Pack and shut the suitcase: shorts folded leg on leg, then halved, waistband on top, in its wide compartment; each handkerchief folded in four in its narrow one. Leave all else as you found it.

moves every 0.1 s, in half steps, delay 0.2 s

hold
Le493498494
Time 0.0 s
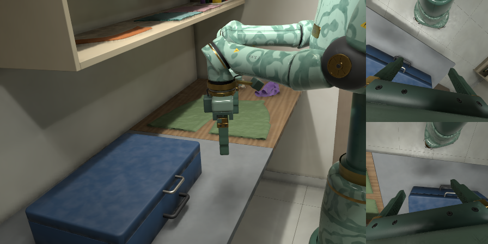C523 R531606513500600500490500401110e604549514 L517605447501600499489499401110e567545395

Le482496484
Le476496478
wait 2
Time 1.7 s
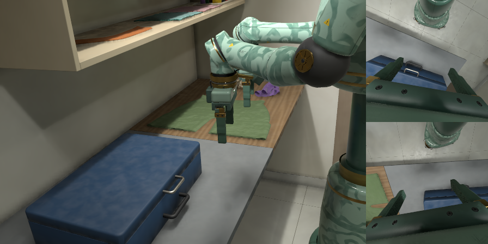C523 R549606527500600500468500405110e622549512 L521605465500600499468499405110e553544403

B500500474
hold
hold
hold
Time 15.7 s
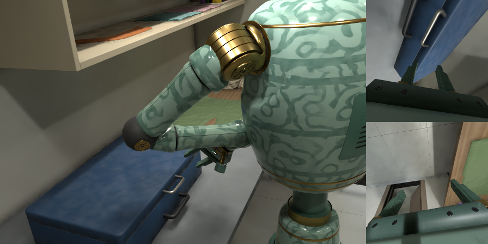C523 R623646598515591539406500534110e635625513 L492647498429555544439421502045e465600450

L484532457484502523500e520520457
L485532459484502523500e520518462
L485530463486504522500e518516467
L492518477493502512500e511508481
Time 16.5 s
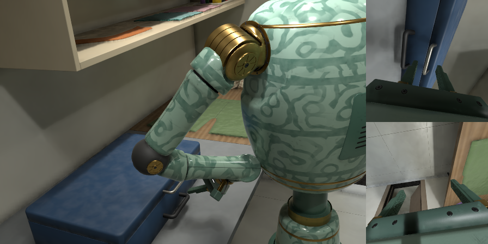C523 R623646598515591539406500534110e635625513 L487657485418542539462409518045e471605438

L475510508e485488511
L469512510500500500495e484486508
L469512510e486486507
L469512510499500498500
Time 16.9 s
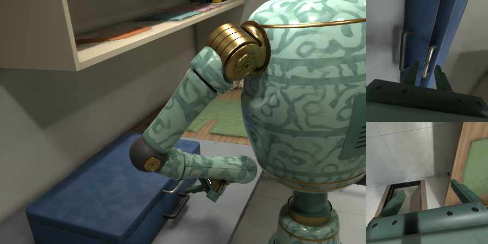C523 R623646598515591539406500534110e635625513 L483659486418542539462409518032e468603440

L471512509
L483506506
hold
hold
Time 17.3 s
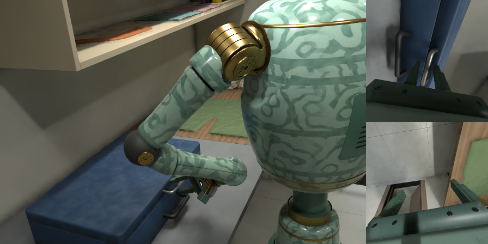C523 R623646598515591539406500534110e635625513 L477661488418542539462409518032e465600443

L502500499500500500493
hold
L500500500500500500493
hold
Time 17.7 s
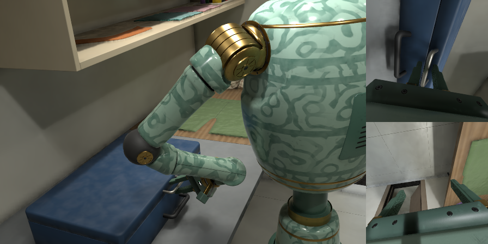C523 R623646598515591539406500534110e635625513 L477661488418542539461409518025e465600443

L500500500500500500493
hold
L500498500500500500496
hold
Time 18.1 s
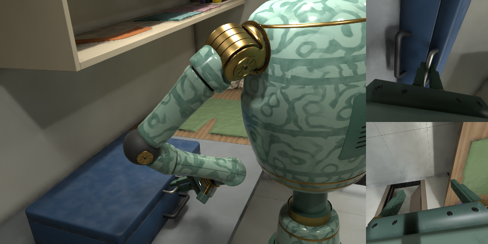C523 R623646598515591539406500534110e635625513 L477661488418543539461409518011e465600443

L500498500
hold
L500498500500500500497
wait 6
L500494500
L500490500501500502500
L500486500
L500484500
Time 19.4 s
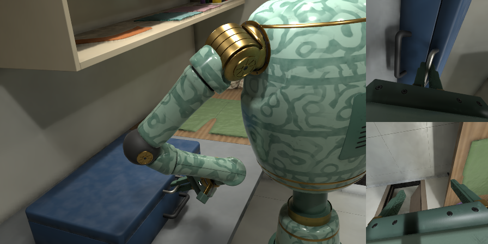C523 R623646598515591539406500534110e635625513 L477661488418543538461410518010e465600442

L500484500500500504500
L500486500
L500486500
L500484500501500502500
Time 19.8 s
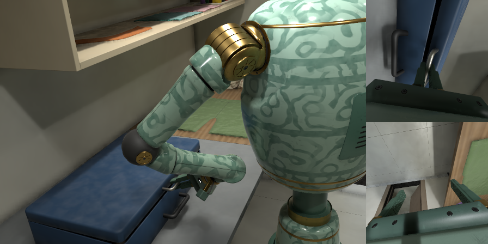C523 R623646598515591539406500534110e635625513 L477658488417541538463409518010e465600441

L500484500
L500486500
L500486500502500504500e504502485
L500486500e505504482
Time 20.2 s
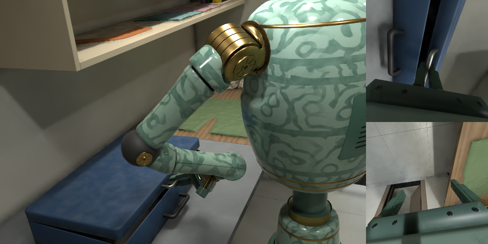C523 R623646598515591539406500534110e635625513 L477656488417541538463409517010e465599440

L500484500e502502486
L500484500e501500488
L500486500501500502500e502500490
L500488500e503500492
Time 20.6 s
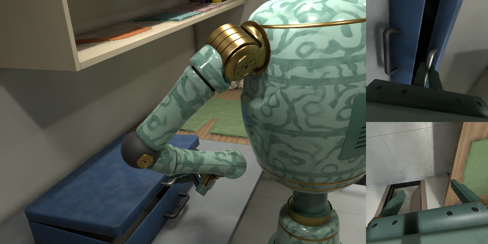C523 R623646598515591539406500534110e635625513 L476653489417540538464408517010e465600437

L500490500e502500495
L500494500501500502500e503500496
hold
hold
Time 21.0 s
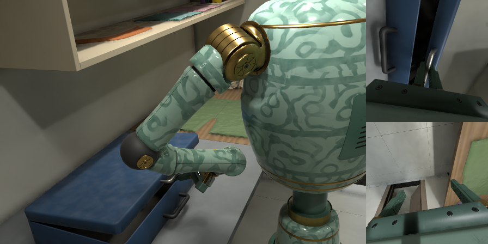C523 R623646598515591539406500534110e635625513 L476651489416539538464408517010e465599435

L498482501502502504500
L496464502503502505500e499496479
L493454503503502505500e500494471
L493454503503500505500e501494473
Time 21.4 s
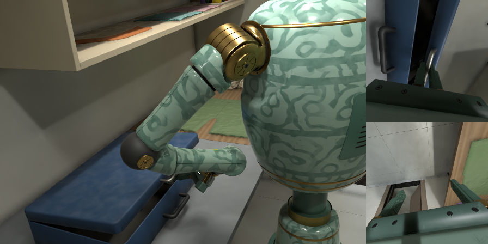C523 R623646598515591539406500534110e635625513 L476649489416538539466407516010e465599433

L491452504503500507500e500492478
L489454505e499492479
L489454505503500505500e500492480
L487454506503500507500e499492483
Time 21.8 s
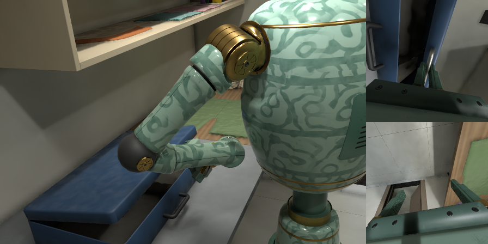C523 R623646598515591539406500534110e635625513 L474639490415535540469406515010e464597428

L486454507503500507500e499492483
L486456507503500507500e499492485
L484456508504500509500e499492485
L482456509506500508500e498492487
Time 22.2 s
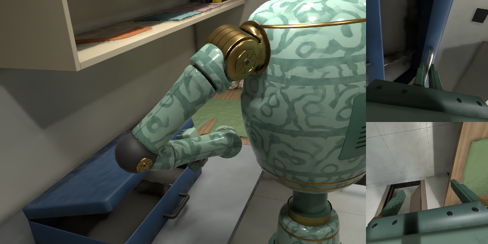C523 R623646598515591539406500534110e635625513 L471629491414530540473405514010e464595425

L482456509506500508500
L480458509504498509500
L478458510505498511500
L478458510507500510500
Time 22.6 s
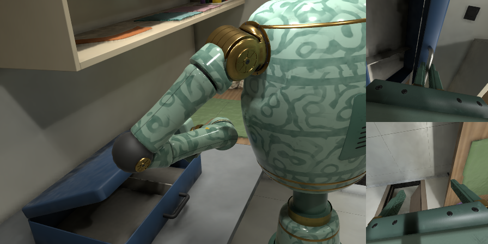C523 R623646598515591539406500534110e635625513 L467620493412524541478403511010e463593423

L477460511506500508500
L477460511506498508500
L475462512506498508500
L475462512506498508500
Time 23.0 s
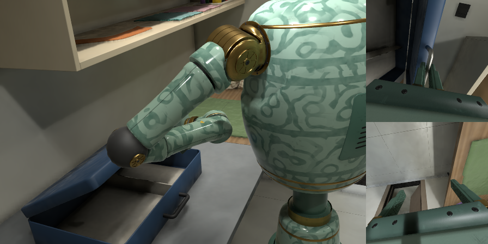C523 R623646598515591539406500534110e635625513 L463613495411518542484402509010e460589423

L473462513506498508500
L473462513507498510500e484476508
L474464515507500510500
L472464516507500510500
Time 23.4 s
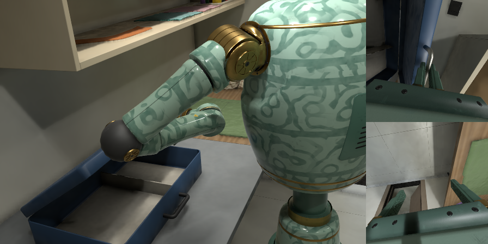C523 R623646598515591540406500534110e635625513 L458605497410511542490401506010e457584424

L472466516507498510500
L470466516508498512500
L470466516508498512500
L468468517508500512500
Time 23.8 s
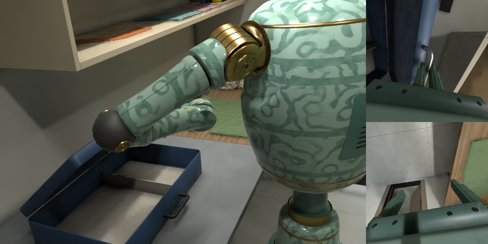C523 R623646598515591540406500534110e635625513 L451596500410502543499400502010e454579424

L468468517508500512500
L468470517507500510500
L468470517507498510500
L467472518508498512500
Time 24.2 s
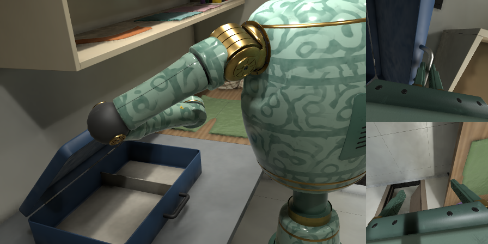C523 R623646598515591540406500534110e635625513 L446590503410493543507400499010e452574424

L467472518510500511500
L467474520509500509500
L466476521507500510500
L467478520507500510500
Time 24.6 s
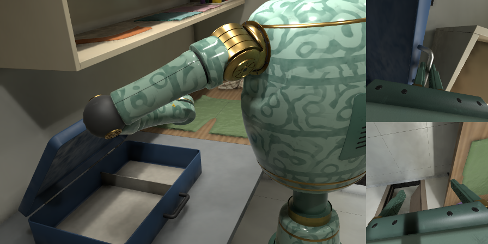C523 R623646598515591540406500534110e635625513 L439584506411484542515401494010e451570425

L480488514505500506500
hold
hold
hold
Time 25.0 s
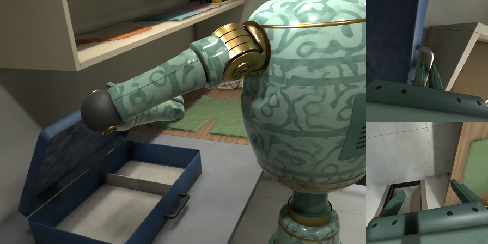C523 R623646598515591540406500534110e635625513 L433580508412477542522403491010e450569425

L498502505
L493500508
L488500508504500500500
L488500508
L488502508
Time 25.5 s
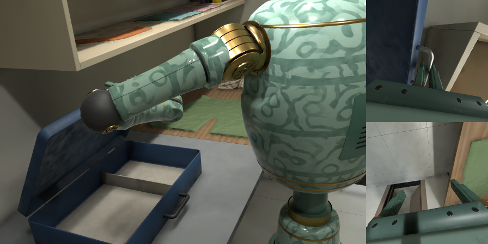C523 R623646598515591540406500534110e635625513 L432580509412476541522403491010e450568425

L486502507
L486504507504500498500
L486504507
L486504507502500499500
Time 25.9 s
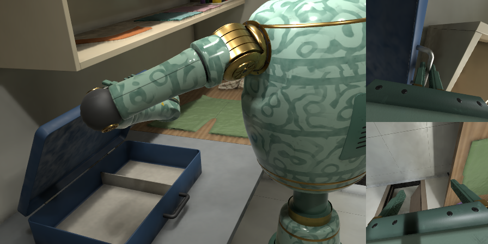C523 R623646598515591540406500534110e635625513 L430578509412475541523403489010e450568425

L484504508502500499500
L484504508
L486506507502500499500
L486506507
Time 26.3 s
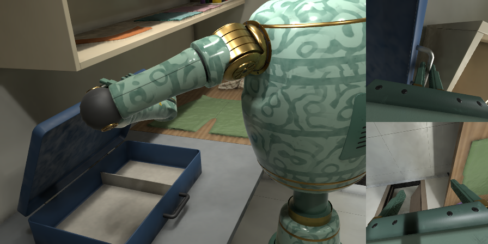C523 R623646598515591540406500534110e635625513 L428577510413473541525404489010e450567425

L484506508502500499500
L484504508504500498500
L484506508504500498500
L484506508502500499500
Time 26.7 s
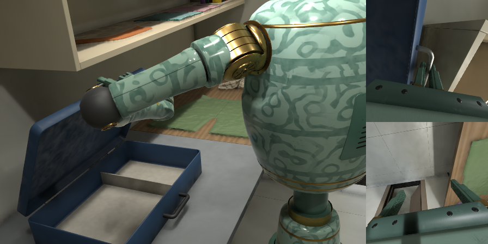C523 R623646598515591540406500534110e635625513 L426576511413471541527404487010e450567426

L486506507502500499504
L486508507
L484506508502500499500
L484506508502500499500
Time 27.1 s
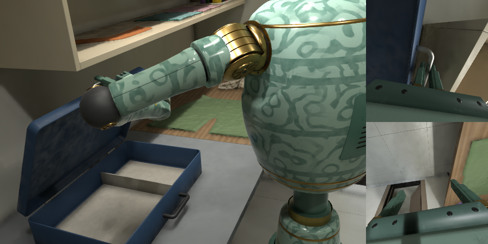C523 R623646598515591540406500534110e635625513 L424575512414469540528405487010e449567426

L486508507502500499500e497498508
L486508507
L484508508502500499500
L484508508
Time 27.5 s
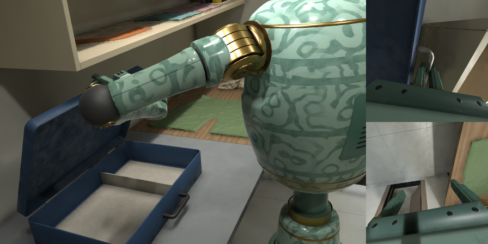C523 R623646598515591539406500534110e635625513 L422574513414467540530406486010e449566427

L486508507502500499500
L486508507
L484508508502500499500
L484508508
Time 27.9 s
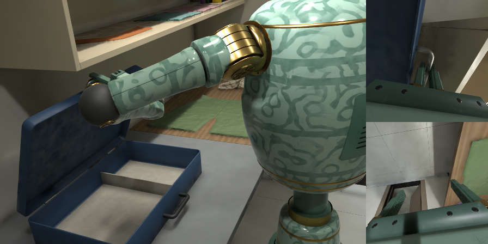C523 R623646598515591540406500534110e635625513 L420573514415465539532406485010e449566427

L486510507
L486510507502500499500
L484510508
L484510508
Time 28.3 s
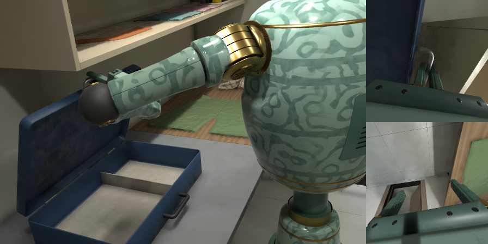C523 R623646598514591540406500534110e635625513 L418572515416463539534407484010e449566428

L486510507501500497500
L486510507502500499500
L484510508502502499500
L484510508502502499500
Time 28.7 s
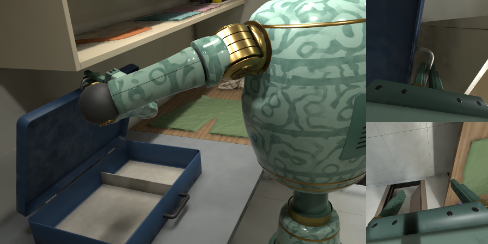C523 R623646598515591540406500534110e635625513 L415571516416461539535408484010e449566429

L486512507502500499500
L486512507
L484512508
L484512508501500497500
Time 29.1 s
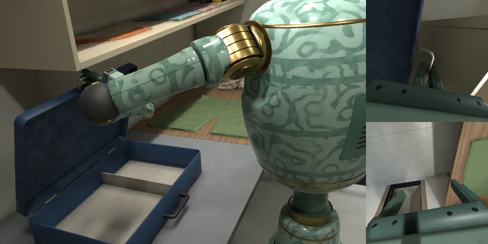C523 R623646598514591540406500534110e635625513 L413570517417459538537409483010e448566429

L486512507
L486514507
L486514507501502497500
L484514508
